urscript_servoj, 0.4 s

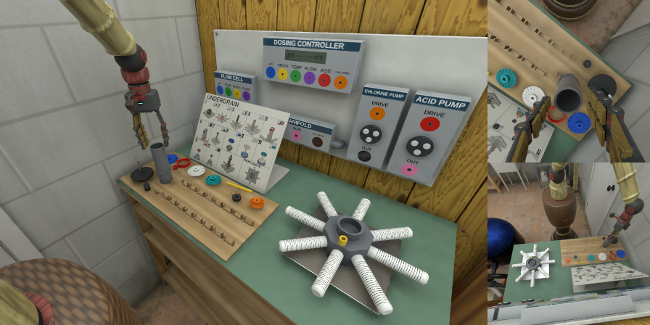R joints -25 26 26 82 0 46 -2, 606 270 187, 1 0 -100, -46 89 0, 62. Torso joints 282. Base. Camera 112 -348 571, 73 39 -56, 45 -89 -3
servoj([-0.4379, 0.4484, 0.4539, 1.4235, 0.0001, 0.8033, -0.0416])
rq_move(135)
set_torso([0.282])
set_base([0.000, 0.000, 0.0000])

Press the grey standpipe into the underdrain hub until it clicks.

servoj([-0.4364, 0.5350, 0.5028, 1.4002, 0.0002, 0.6895, -0.0432])
set_base([0.000, 0.000, 0.0001])
